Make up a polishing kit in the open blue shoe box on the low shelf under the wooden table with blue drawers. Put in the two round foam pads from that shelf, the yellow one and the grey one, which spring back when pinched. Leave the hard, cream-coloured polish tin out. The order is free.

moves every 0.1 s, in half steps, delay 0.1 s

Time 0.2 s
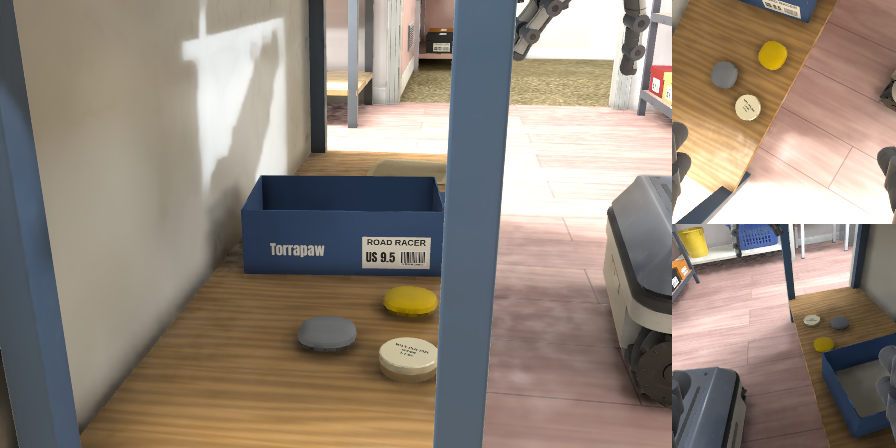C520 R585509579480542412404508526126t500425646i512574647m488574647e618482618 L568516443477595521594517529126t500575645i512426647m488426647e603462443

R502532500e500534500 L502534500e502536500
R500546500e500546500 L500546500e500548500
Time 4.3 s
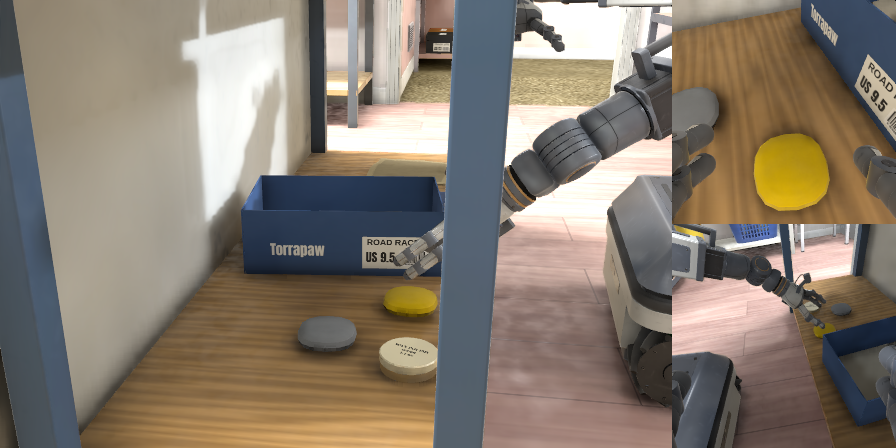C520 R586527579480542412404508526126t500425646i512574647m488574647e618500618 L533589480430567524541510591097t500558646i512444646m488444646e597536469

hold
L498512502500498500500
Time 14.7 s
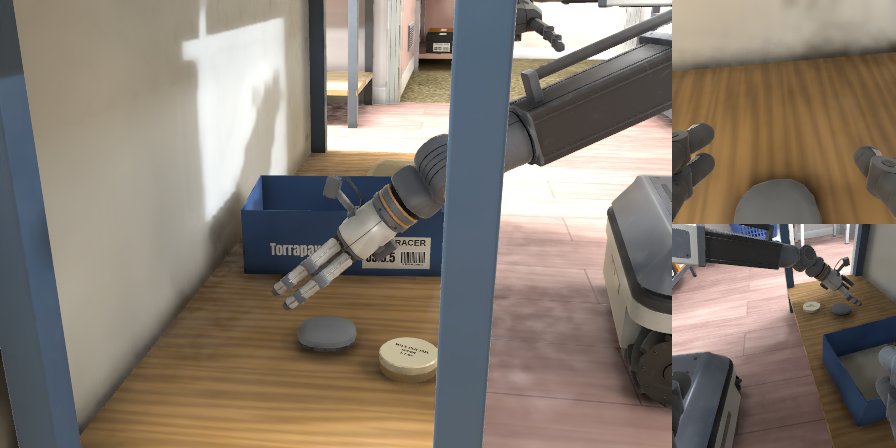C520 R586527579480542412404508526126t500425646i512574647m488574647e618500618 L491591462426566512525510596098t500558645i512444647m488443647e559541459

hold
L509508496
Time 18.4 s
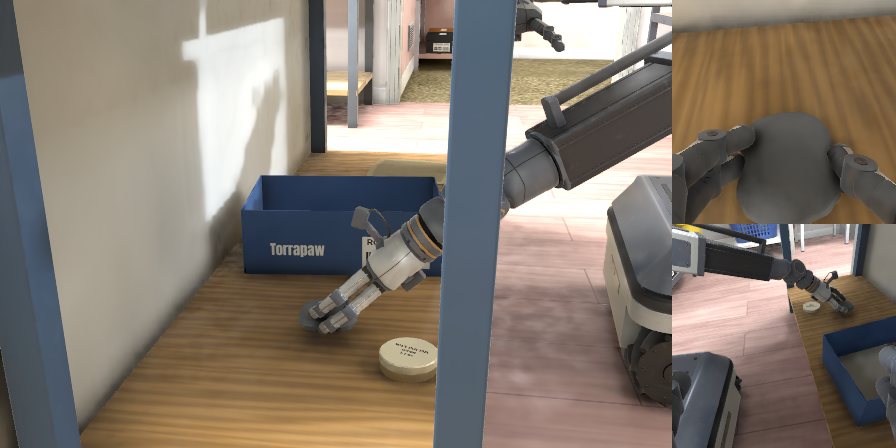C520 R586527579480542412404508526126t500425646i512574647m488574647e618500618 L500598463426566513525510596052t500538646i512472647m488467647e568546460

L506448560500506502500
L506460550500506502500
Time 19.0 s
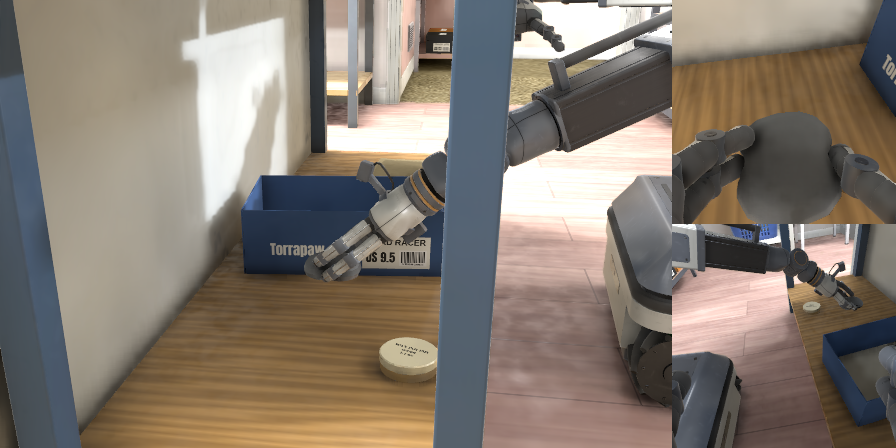C520 R586527579480542412404508526126t500425646i512574647m488574647e618500618 L502589474426565516530510595053t500539646i512472646m488467647e570539468

Lt500498500
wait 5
L502488512
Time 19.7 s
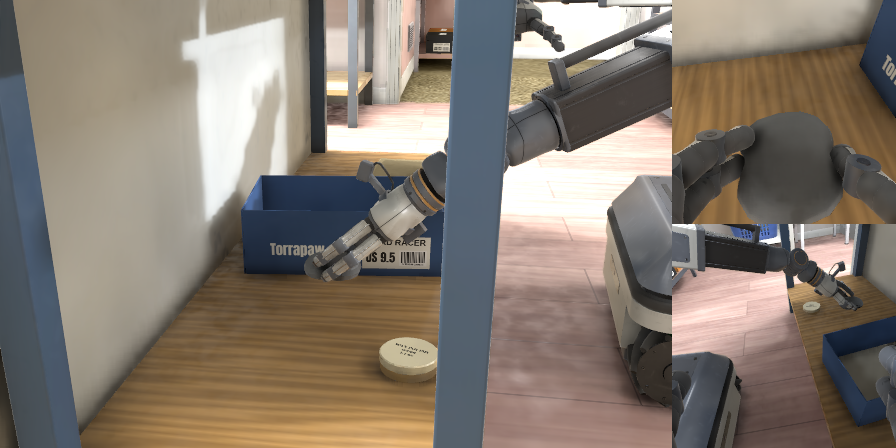C520 R586527579480542412404508526126t500425646i512574647m488574647e618500618 L502589474426565516530510595054t500540646i512472646m488467647e569539467

L504478530500504500500
L507462554500506500500
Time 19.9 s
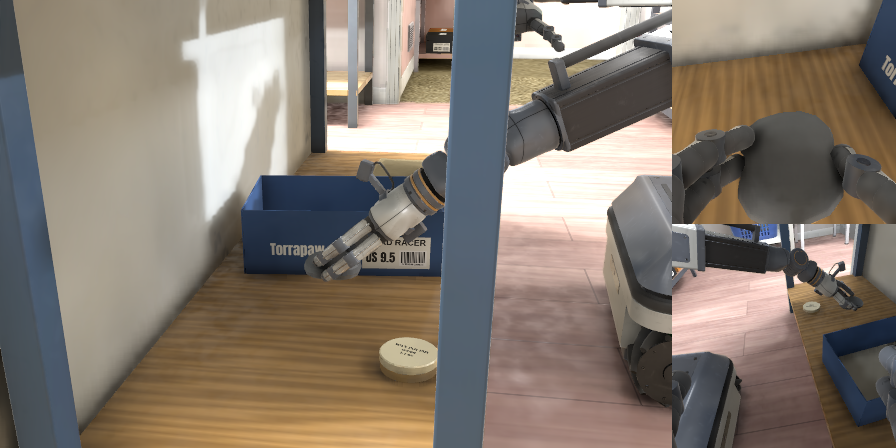C520 R586527579480542412404508526126t500425646i512574647m488574647e618500618 L502588476426565516530510595054t500540646i512472646m488467647e570537469

L511452573500510502500
L511446586500512502500
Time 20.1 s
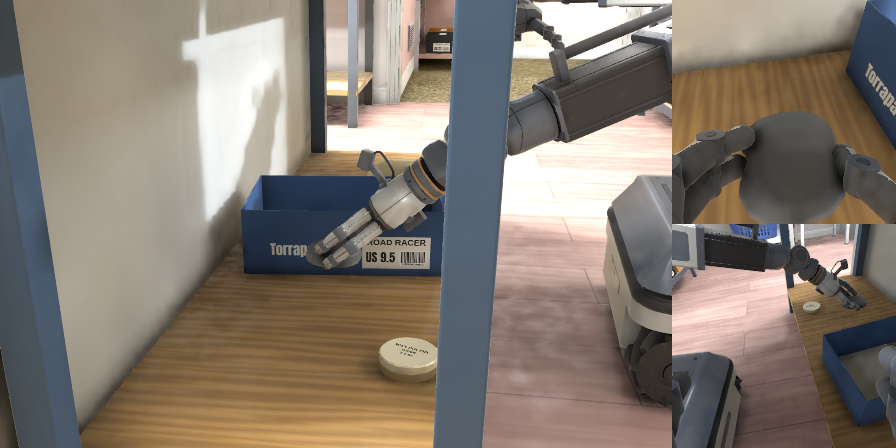C520 R586527579480542412404508526126t500425646i512574647m488574647e618500618 L503584482427565518532510594054t500540646i512472646m488467647e571533475

L511448594500512502500
L510454600500512500500
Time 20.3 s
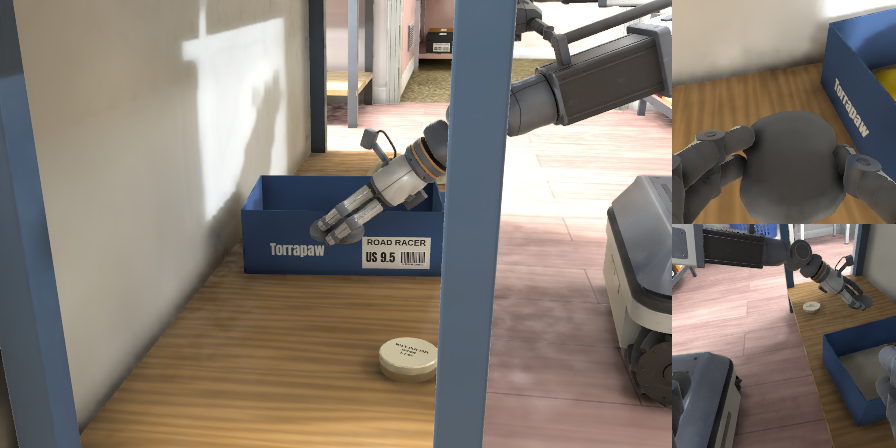C520 R586527579480542412404508526126t500425646i512574647m488574647e618500618 L503579489427565521536510593054t500540646i512472646m488467647e572531478

L512462602500514500500
L513476604498514500500
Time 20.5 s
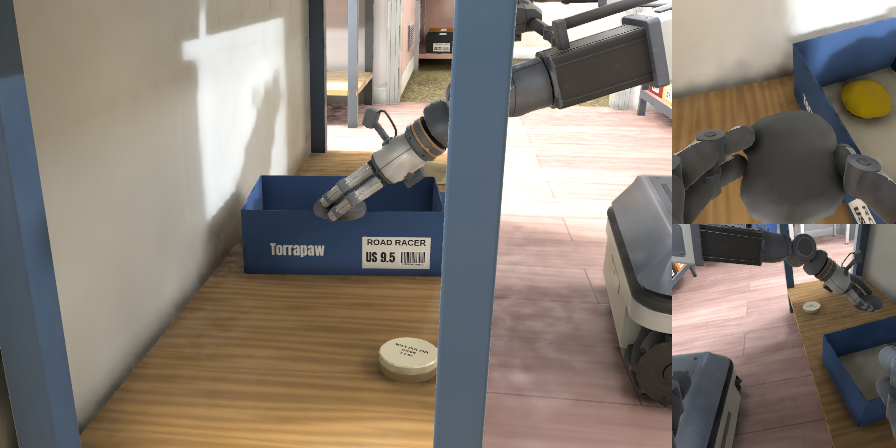C520 R586527579480542412404508526126t500425646i512574647m488574647e618500618 L504575500428565524540511591054t500540646i512472646m488467647e572527485

L513492606498512500500
L513516604500510500500
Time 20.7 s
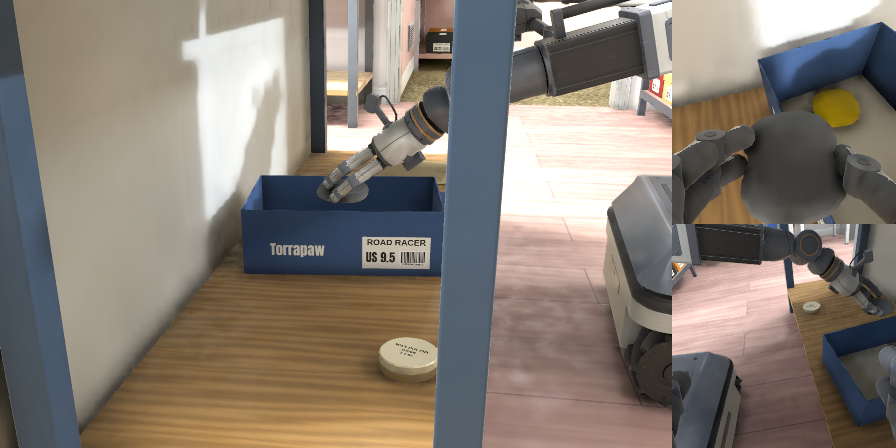C520 R586527579480542412404508526126t500425646i512574647m488574647e618500618 L506572511429565527544511589054t500540646i512472646m488467647e573525492

L513538597500510498500
L508560582499508496500
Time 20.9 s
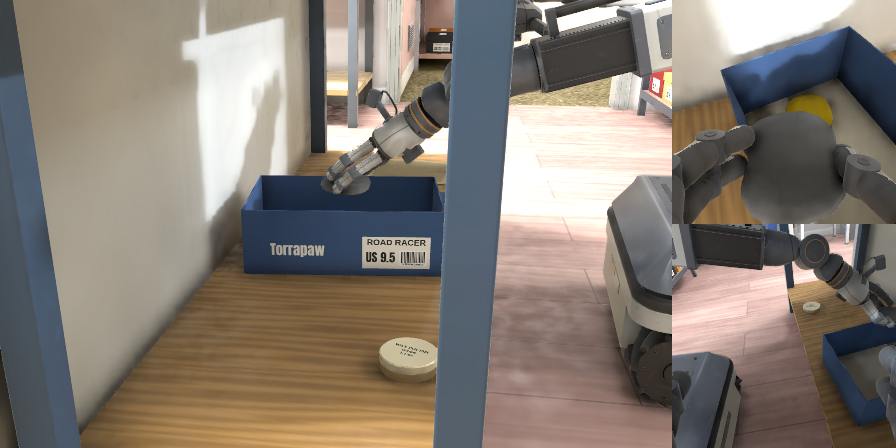C520 R586527579480542412404508526126t500425646i512574647m488574647e618500618 L507573522430565529547512587054t500540646i512472646m488467647e573526500

L503576565499506494500
L495590546499504494500
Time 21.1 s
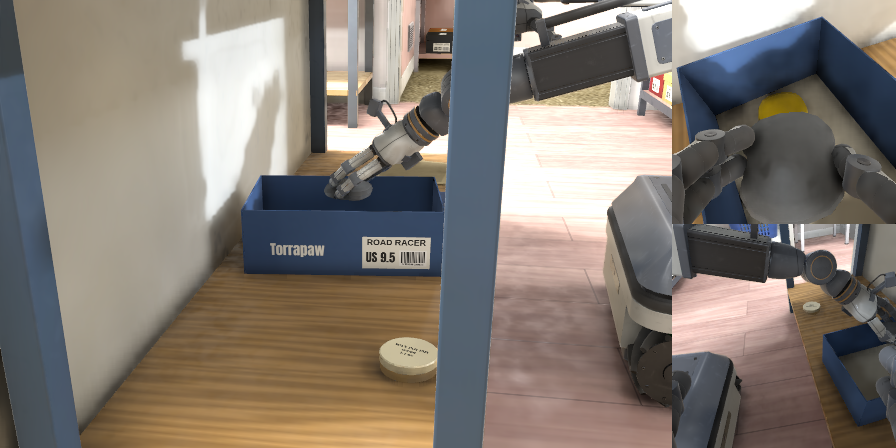C520 R586527579480542412404508526126t500425646i512574647m488574647e618500618 L508582533432567531551511586054t500540646i512472646m488467647e571534510

L489592529499504494500
L491578514501502494500
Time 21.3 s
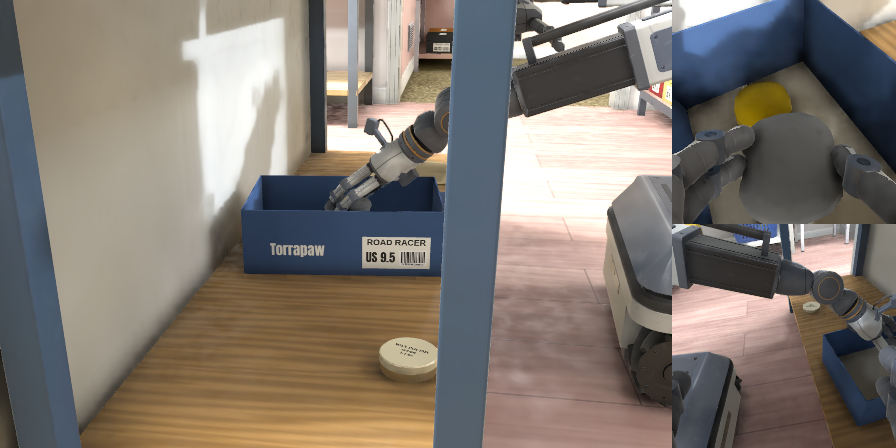C520 R586527579480542412404508526126t500425646i512574647m488574647e618500618 L507590537434568532552511585054t500540646i512472646m488467647e570538512

L493558505
L496540501500500498500
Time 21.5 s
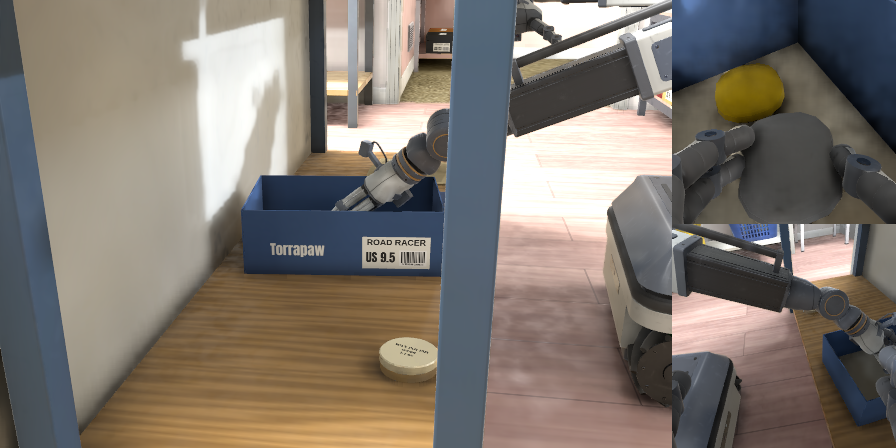C520 R586527579480542412404508526126t500425646i512574647m488574647e618500618 L506601539436570532553509584054t500540646i512472646m488467647e567548513

L498526498
L500512500
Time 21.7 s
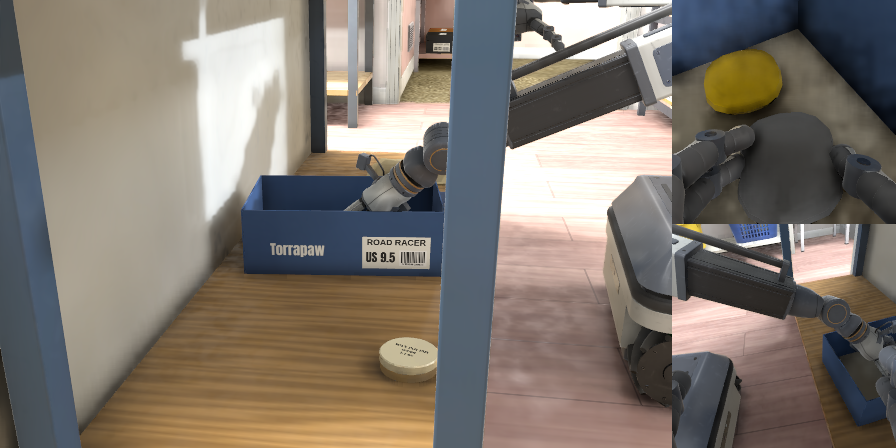C520 R586527579480542412404508526126t500425646i512574647m488574647e618500618 L506604539436570532553509584054t500540646i512472646m488467647e566550513

hold
hold
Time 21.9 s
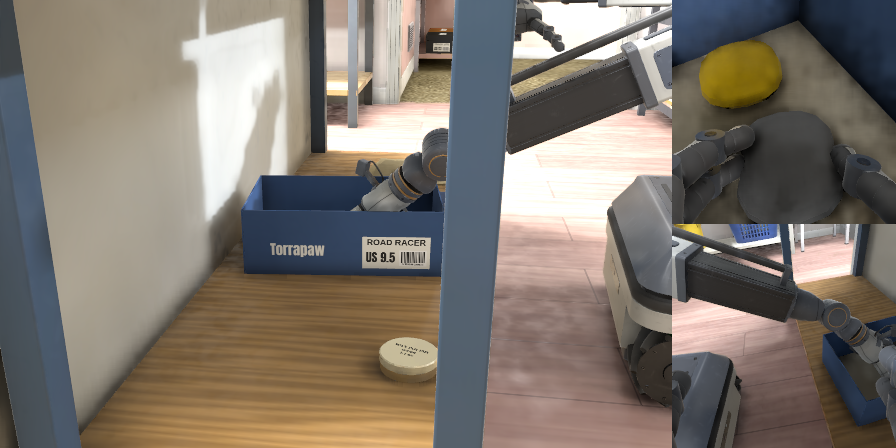C520 R586527579480542412404508526126t500425646i512574647m488574647e618500618 L506606539436570532553509584054t500540646i512472646m488467647e566551513

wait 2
Lm500503500
Lt500502500i500493501m500497500
Lt500511501i500481502m500485501
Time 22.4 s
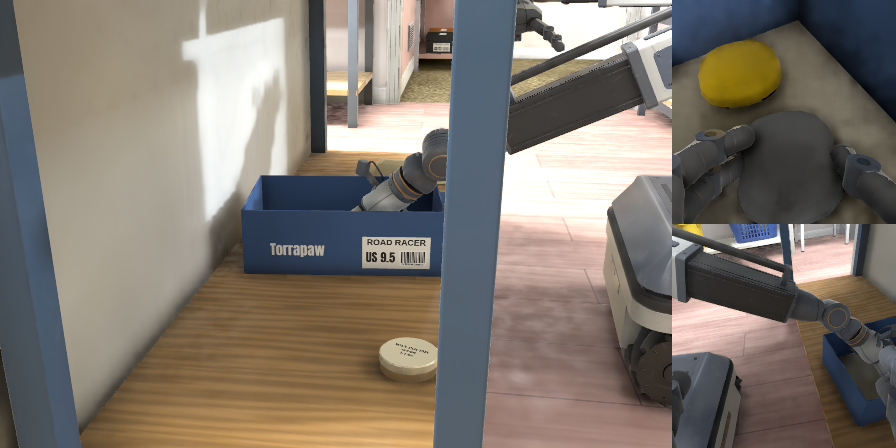C520 R586527579480542412404508526126t500425646i512574647m488574647e618500618 L506606539436570532553509584054t500540646i512472646m488467647e566551513

Lt500516500i500474501m500478500
Lt500515499i500477499m500480499
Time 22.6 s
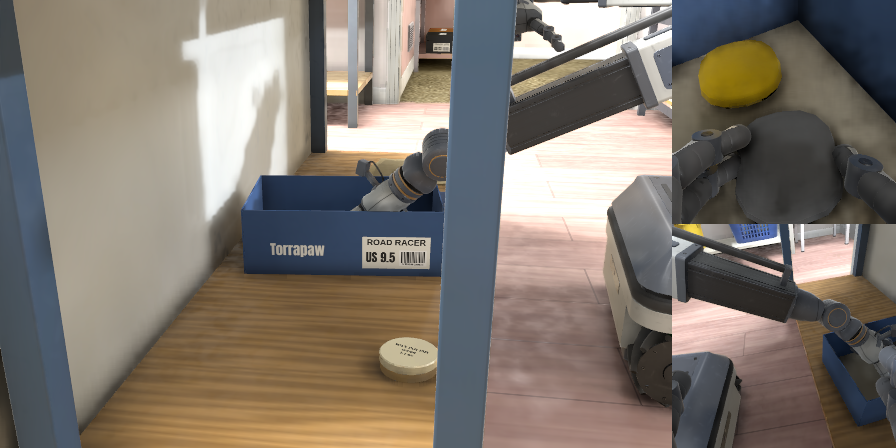C520 R586527579480542412404508526126t500425646i512574647m488574647e618500618 L506606539436570532553509584063t500543646i512466647m488462647e566551513

Lt500510499
Lt500504500i500494499m500495499
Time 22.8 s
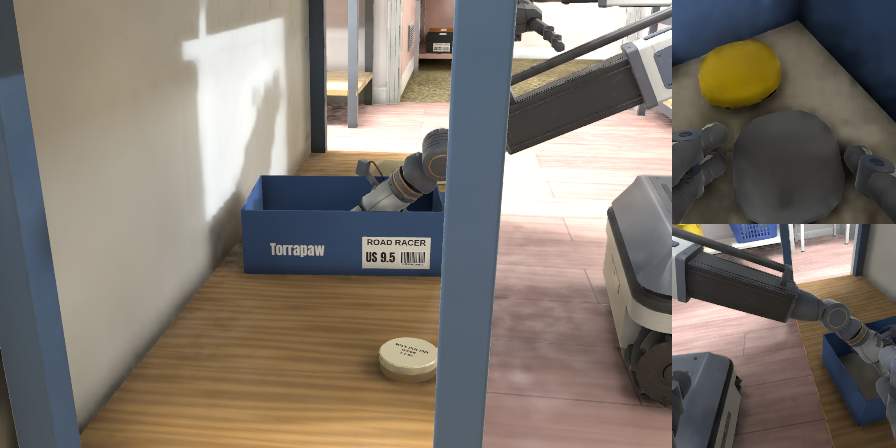C520 R586527579480542412404508526126t500425646i512574647m488574647e618500618 L506606539436570532553509584092t500556646i512447647m488446647e566551513

Lt500501500
hold
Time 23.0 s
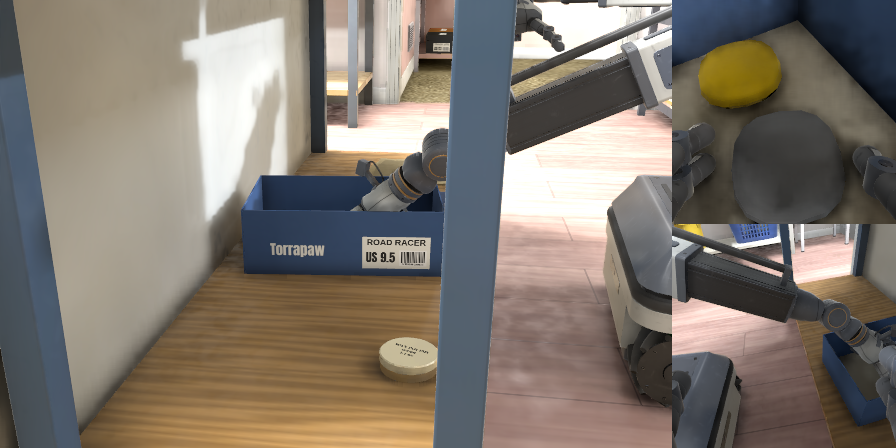C520 R586527579480542412404508526126t500425646i512574647m488574647e618500618 L506606539436570532553509584097t500558646i512443647m488443647e566551513

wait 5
L502494500
L502480500
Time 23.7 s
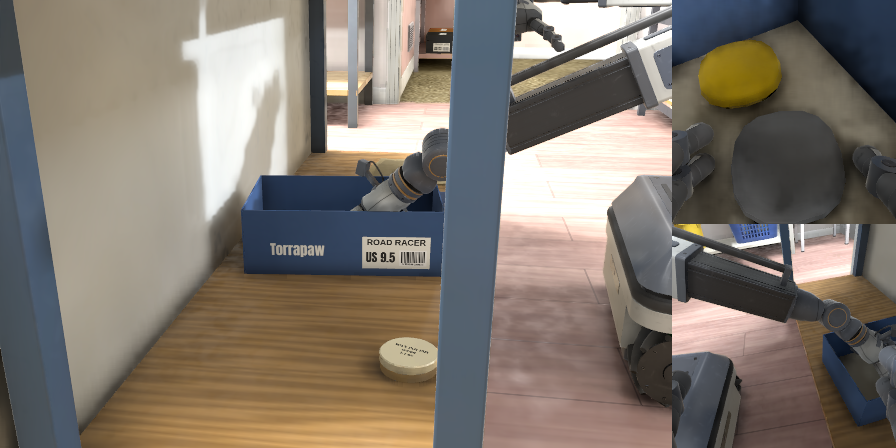C520 R586527579480542412404508526126t500425646i512574647m488574647e618500618 L506606539436570532553509584097t500558645i512443647m488443647e566551513

L504462499
L512436500502500502500
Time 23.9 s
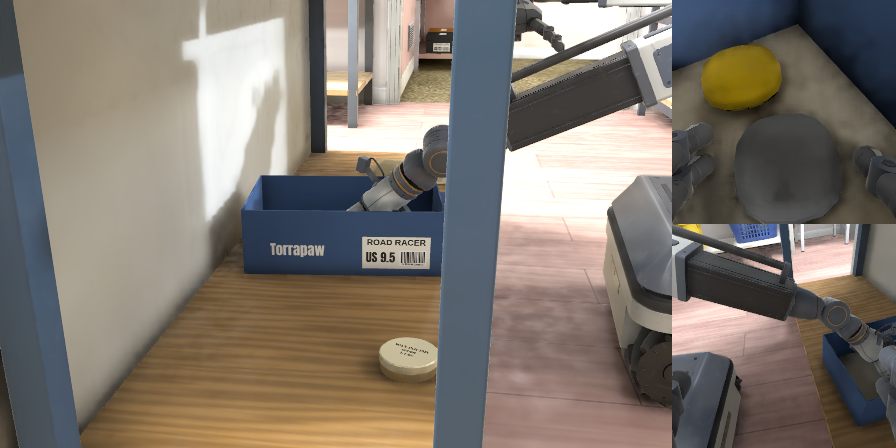C520 R586527579480542412404508526126t500425646i512574647m488574647e618500618 L506602539436570532553509584097t500558645i512443647m488443647e567548513

L522416500503500504500
L532402498503500504500
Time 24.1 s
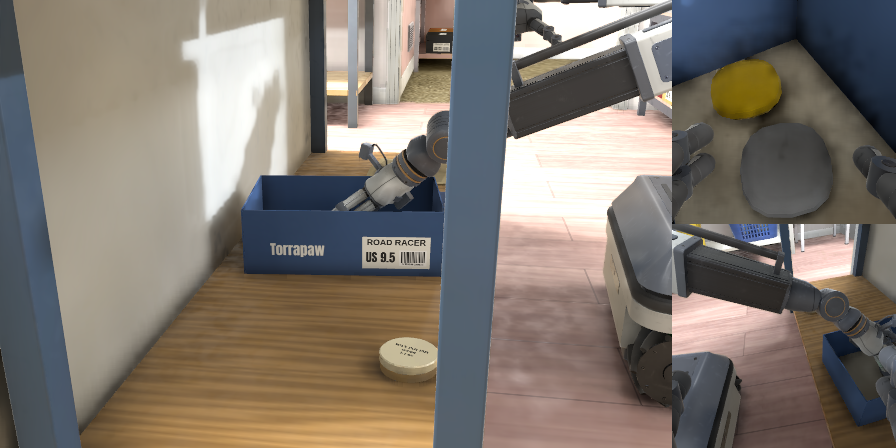C520 R586527579480542412404508526126t500425646i512574647m488574647e618500618 L508593539436569533553509585097t500558645i512443647m488443647e570541513

L538398496505500503500
L545400491505500505500
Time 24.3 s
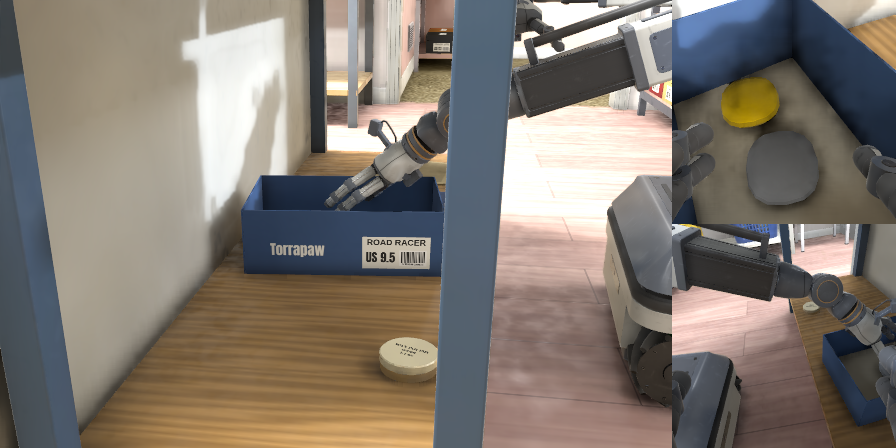C520 R586527579480542412404508526126t500425646i512574647m488574647e618500618 L511585538435568533552509585097t500558645i512443647m488443647e572537512

L552406484503500505500
L560420474501500504500
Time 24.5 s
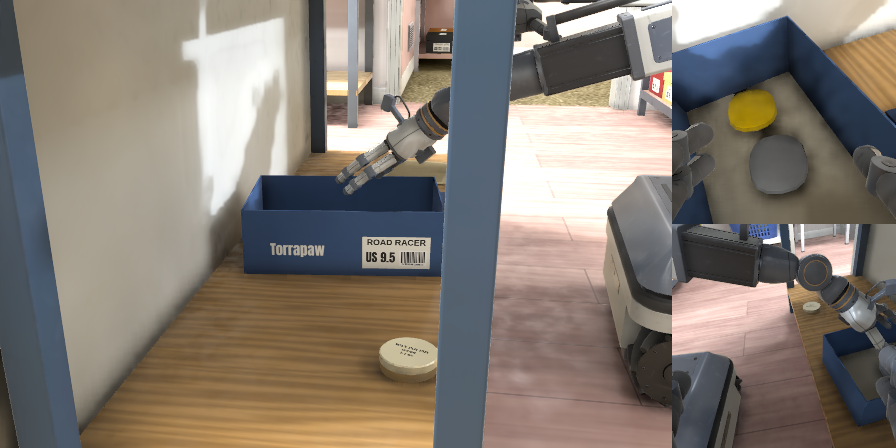C520 R586527579480542412404508526126t500425646i512574647m488574647e618500618 L518573537433566534552508585097t500558645i512443647m488443647e581524509

L563438467
L551458471500502502500
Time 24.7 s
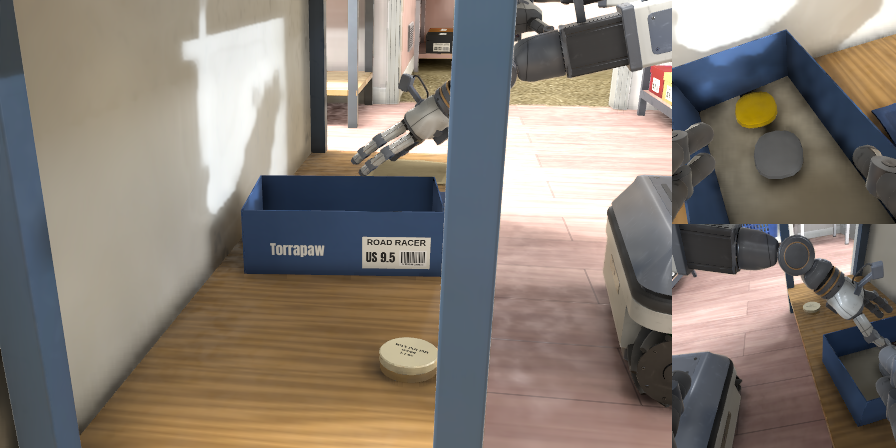C520 R586527579480542412404508526126t500425646i512574647m488574647e618500618 L523567534433566534552509585097t500558645i512443647m488443647e585521508

L537474480498502502500
L518488490
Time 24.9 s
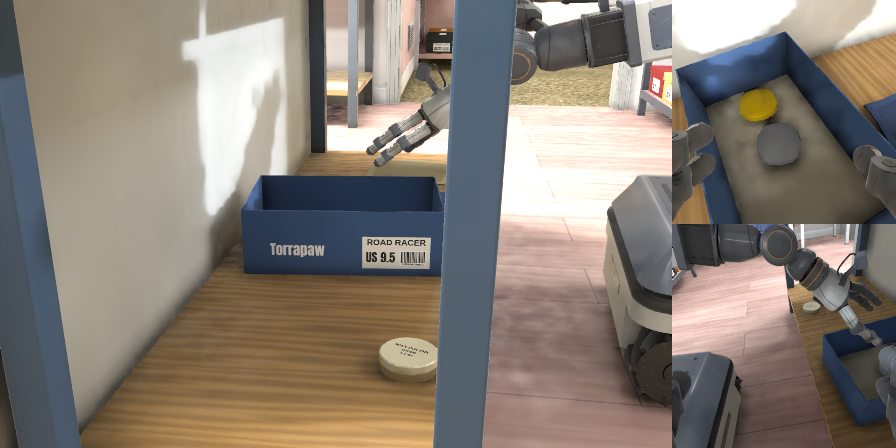C520 R586527579480542412404508526126t500425646i512574647m488574647e618500618 L529563531433565535553510584097t500558645i512443647m488443647e593516504

hold
L500498498
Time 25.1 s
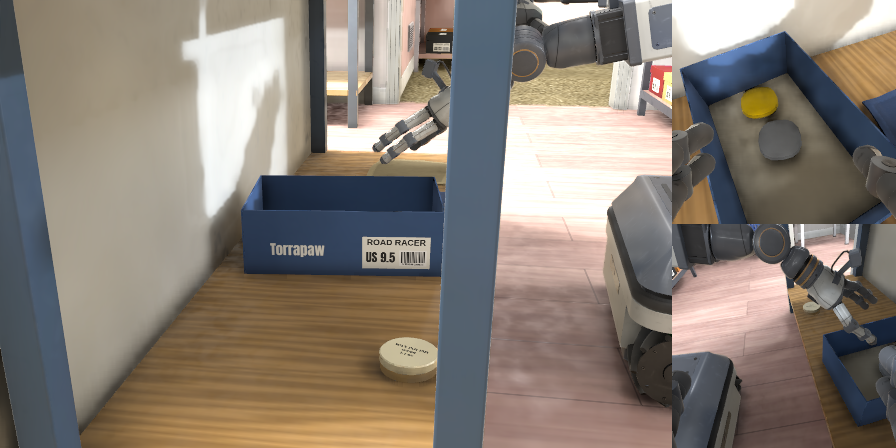C520 R586527579480542412404508526126t500425646i512574647m488574647e618500618 L529563531433565534553510584097t500558645i512443647m488443647e594516504

hold
hold
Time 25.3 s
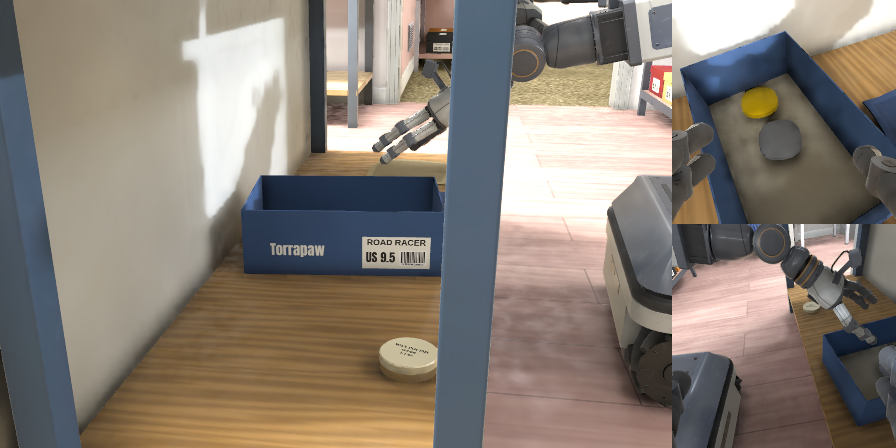C520 R586527579480542412404508526126t500425646i512574647m488574647e618500618 L529563531433565534553510584097t500558645i512443647m488443647e594516504

hold
hold
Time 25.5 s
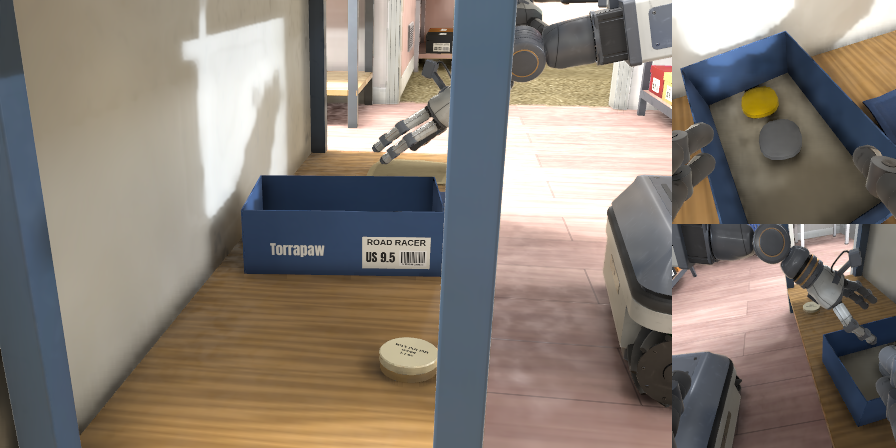C520 R586527579480542412404508526126t500425646i512574647m488574647e618500618 L529563531433565534553510584097t500558645i512443647m488443647e594516504

hold
hold
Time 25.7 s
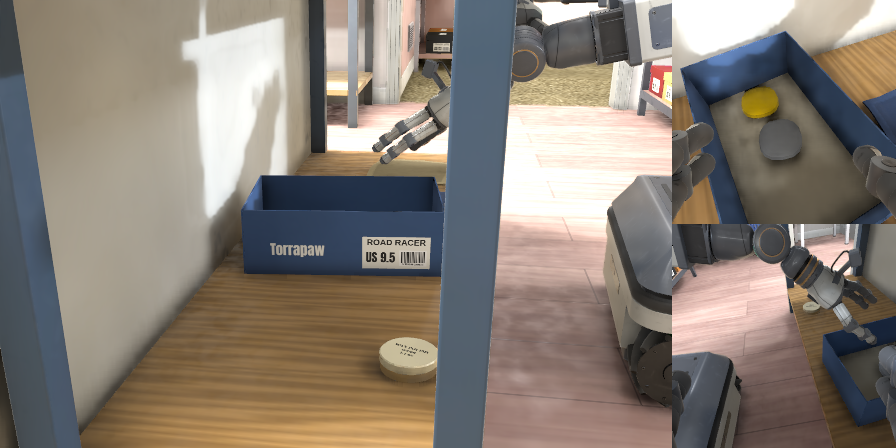C520 R586527579480542412404508526126t500425646i512574647m488574647e618500618 L529563531433565534553510584097t500558645i512443647m488443647e594516504

hold
hold
